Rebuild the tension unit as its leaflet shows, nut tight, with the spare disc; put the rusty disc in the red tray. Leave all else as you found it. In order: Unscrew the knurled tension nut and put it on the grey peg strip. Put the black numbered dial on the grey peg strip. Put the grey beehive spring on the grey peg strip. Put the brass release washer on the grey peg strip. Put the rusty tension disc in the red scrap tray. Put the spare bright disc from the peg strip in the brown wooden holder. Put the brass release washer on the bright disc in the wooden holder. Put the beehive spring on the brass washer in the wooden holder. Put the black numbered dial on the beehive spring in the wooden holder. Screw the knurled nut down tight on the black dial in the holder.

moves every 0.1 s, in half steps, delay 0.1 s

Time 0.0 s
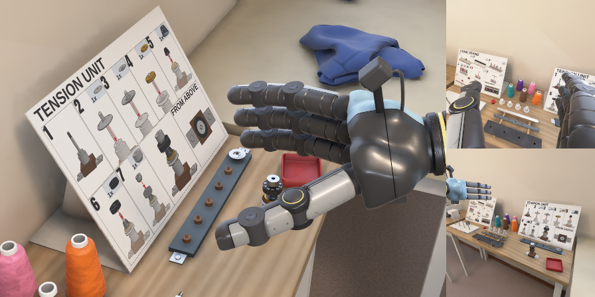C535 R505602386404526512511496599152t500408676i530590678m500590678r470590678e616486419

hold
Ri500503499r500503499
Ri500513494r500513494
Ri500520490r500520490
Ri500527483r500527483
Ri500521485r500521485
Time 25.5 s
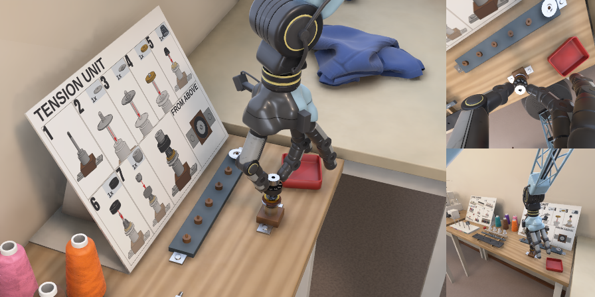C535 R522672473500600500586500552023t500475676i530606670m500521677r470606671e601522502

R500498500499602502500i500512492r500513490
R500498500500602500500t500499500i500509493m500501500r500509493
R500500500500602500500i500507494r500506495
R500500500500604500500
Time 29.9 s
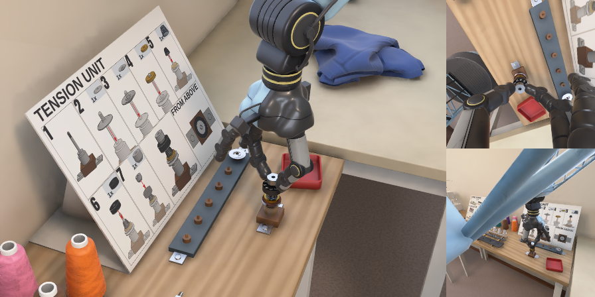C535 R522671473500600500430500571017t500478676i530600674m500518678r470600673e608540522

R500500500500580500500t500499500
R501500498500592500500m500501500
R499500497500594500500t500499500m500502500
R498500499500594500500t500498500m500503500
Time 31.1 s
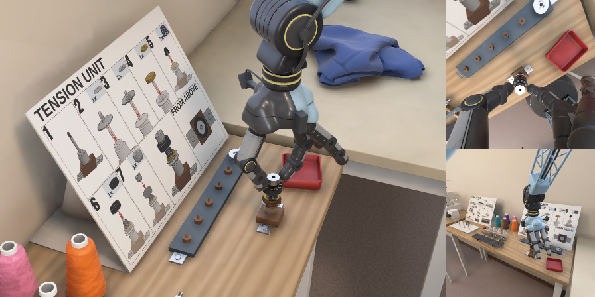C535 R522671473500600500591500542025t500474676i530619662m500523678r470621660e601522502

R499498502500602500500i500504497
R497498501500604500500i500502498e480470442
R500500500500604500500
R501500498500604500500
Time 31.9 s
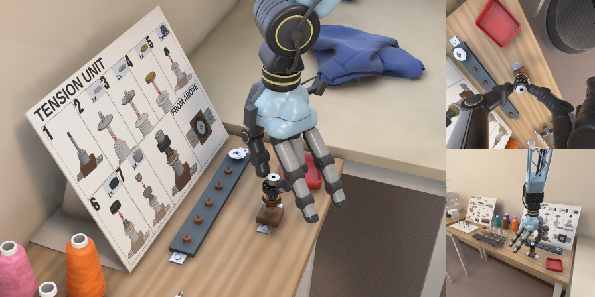C535 R522671473500600500551500414026t500474676i530624657m500523678r470624657e593511480

R500500500500604500500t500501500
R500500500500602500500t500504500m500497500
R500500500500602500500t500505500m500496500
R500500500500578500500t500505500m500496500
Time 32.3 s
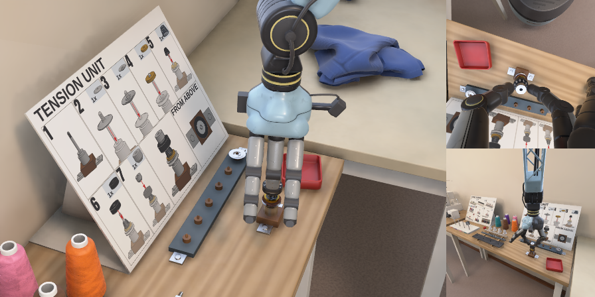C535 R522671473500600500479500402023t500476676i530624657m500522678r470624657e590508471

R502498501500538500500t500501500m500499500
Rt500502499i500498502m500496499r500498502
R502500501t500504498i500494505m500494498r500493506
Ri500493506
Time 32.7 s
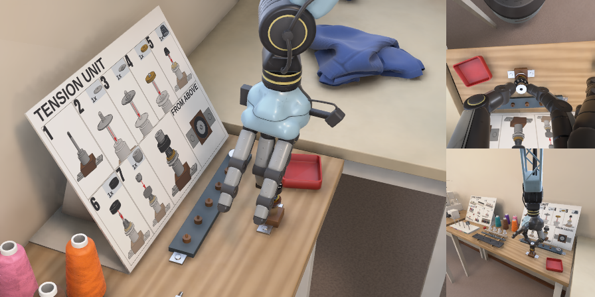C535 R522671473500600500454500411019t500479676i530623658m500521678r470624658e588507466

R500500500500474500500t500504499i500492506m500492498r500492506
R500500500500434500500i500492506r500492506
R500500500500404500500t500504499i500492506r500492506e512508538
R500500500500396500500i500492505r500492505
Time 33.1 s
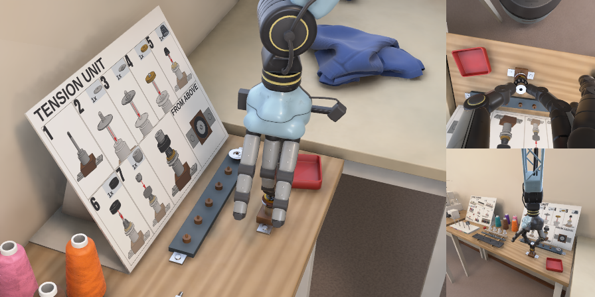C535 R522671473500600500473500404017t500479676i530615664m500519678r470615665e589507469

R500500500500396500500i500492505r500494504
R500500500500396500500i500492505r500495503
R500500500500396500500i500493504r500495503
R500500500500396500500
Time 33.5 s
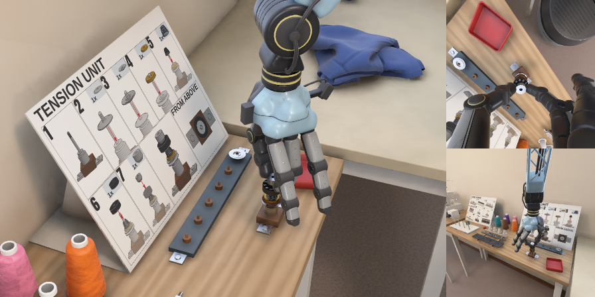C535 R522671473500600500554500416017t500479676i530604672m500520678r470606671e593510478

R502500501500396500500
R502500501500396500500
R502500501500396500500i500499501r500498501
R501500503500396500500
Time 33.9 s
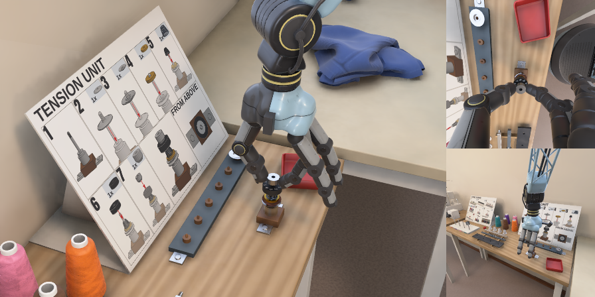C535 R522671473500600500597500475017t500479676i530601673m500519678r470603673e596514489

R501500503500398500500
R499500502500400500500
R500500500500402500500
R502500501500402500500r500498500e515528541
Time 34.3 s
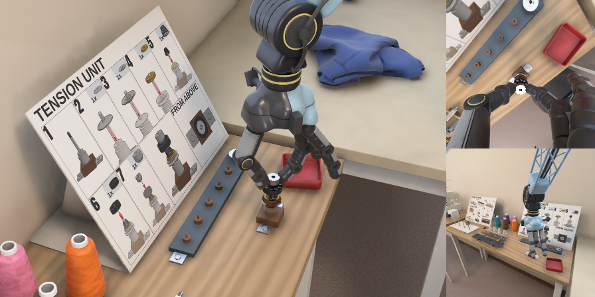C535 R522671473500600500593500538017t500479676i530600674m500519678r470602673e600521500

R502500501500402500500
R502500501500404500500
R502500501500406500500
R502500501500406500500
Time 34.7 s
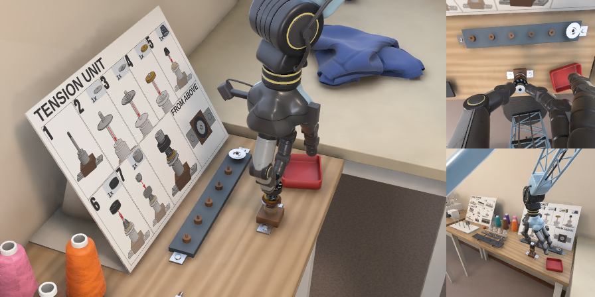C535 R522671473500600500539500592017t500478676i530600674m500518678r470599673e603527509

R502500501500406500500
R501500503500406500500
R501500503500408500500
R501500503501410498500m500496498
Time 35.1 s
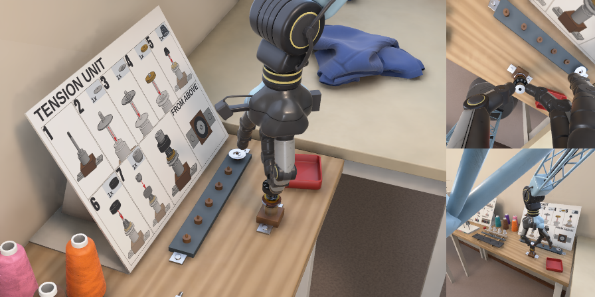C535 R522671473500600500481500598017t500478676i530600674m500518678r470600673e606535517

R501500503503410499500
R500500500500442500500t500503499m500498499
R500500500500510500500t500501500m500499500
R502500501500568500500t500499500m500500501
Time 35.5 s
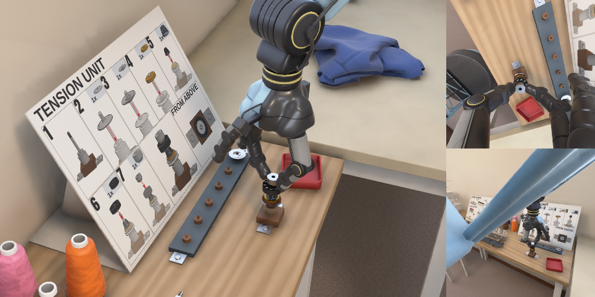C535 R522671473500600500431500572018t500478676i530600674m500519678r470600673e608541523

R500500500500590500500t500499500m500501500
R500500500500594500500t500499500
R498500499499594502500t500499500m500502500
R499500497499594502500t500497500m500503500
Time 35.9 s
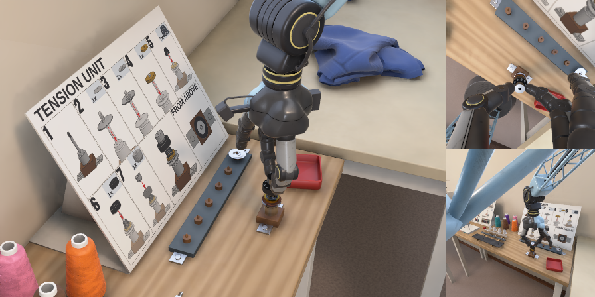C535 R522671473500600500486500599020t500476677i530600674m500519678r470600673e606535517

R501500498500594500500t500497499m500503500
R500500500500594500500t500498500i500504498r500505498
R498498499500596500500t500500499i500514491r500514492
R500498500500598500500t500501500i500516490m500501500r500518489
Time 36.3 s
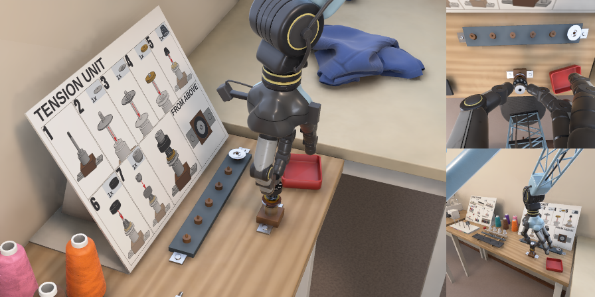C535 R522671473500600500551500586026t500473676i530602673m500522678r470603672e603528510

R500500500499598502500i500516489r500516489
R501500498499598502500i500512491r500511492
R501500498500598500500i500507494r500507495
R498498499500600500500i500504496
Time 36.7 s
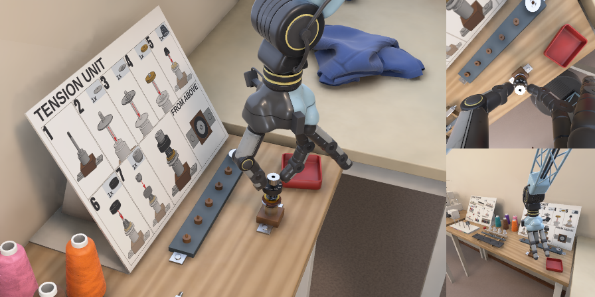C535 R522671473500600500595500532026t500474676i530621660m500523678r470622659e601521501

R497500501500604500500i500502498r500501499
R500498500500604500500i500504496r500502498e482470443
R500498500500604500500i500503497
R500500500500604500500i500505496
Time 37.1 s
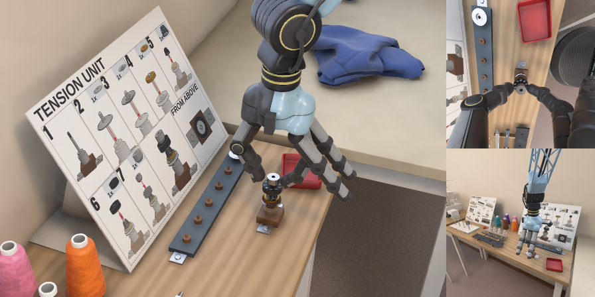C535 R522671473500600500592500460026t500474676i530621660m500523678r470623659e597515490

R502500501500604500500i500503497
R502500501500602500500i500504496
R500498500500602500500i500501499
R500500500500604500500i500501499
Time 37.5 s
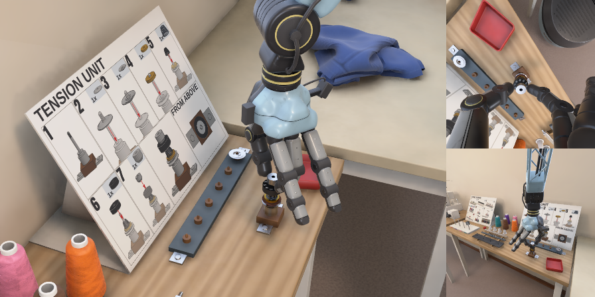C535 R522671473500600500541500409026t500474676i530624657m500523678r470623659e593510479

R499500502500604500500t500503500m500497500r500502498
R503500499500602500500t500505500m500495500
R500498500500590500500t500505500m500495500
R500498500500554500500t500502499i500499501m500497499r500502498
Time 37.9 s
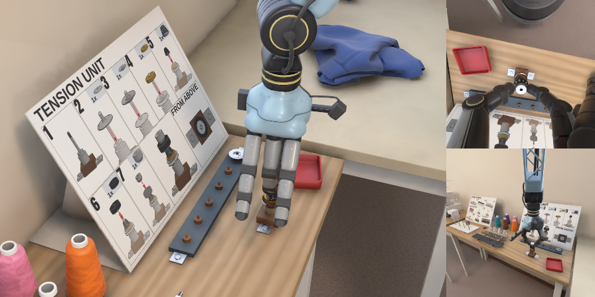C535 R522671473500600500469500405020t500477676i530625657m500521678r470622659e590508470

Rt500503498i500494505m500494497r500499501
Ri500493506m500494497r500495504
Rt500504499i500492506m500492498r500493505
R500500500500488500500t500505499i500492506m500489497r500493505
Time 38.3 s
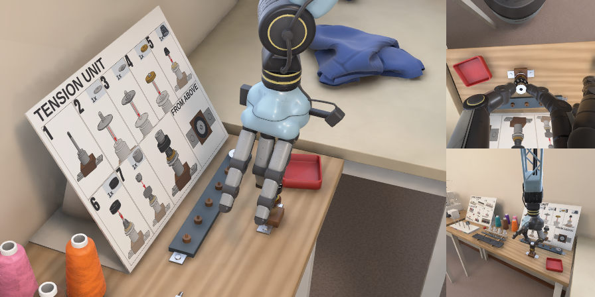C535 R522671473500600500454500411018t500479675i530620661m500520678r470620661e589507467

R500500500500456500500t500508498i500492506m500485495r500492506
R500498500500426500500i500492505r500492505
R501498503500412500500t500509497i500492505r500492505
R499498502500408500500i500492505r500493504e513508536
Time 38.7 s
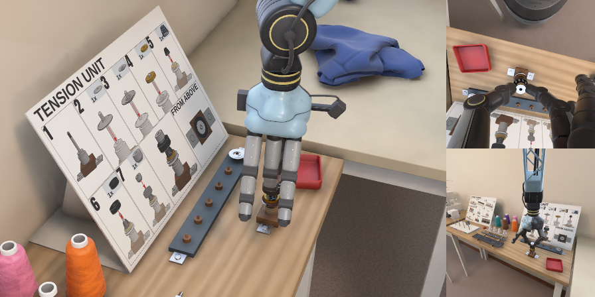C535 R522671473500600500481500402016t500480675i530611668m500519678r470610669e590508470

R500498500500408500500i500492505r500492504
R500498500500408500500i500492504m500485494r500493504
R502498501500410500500i500493503r500494503
R502498501500410500500i500494502r500495502
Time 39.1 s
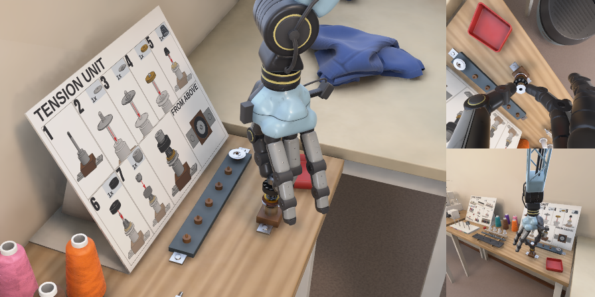C535 R522671473500600500552500414016t500480675i530599674m500519678r470600674e593510478

R500498500500408500500
R500498500500408500500
R501498503500410500500
R502498501500410500500
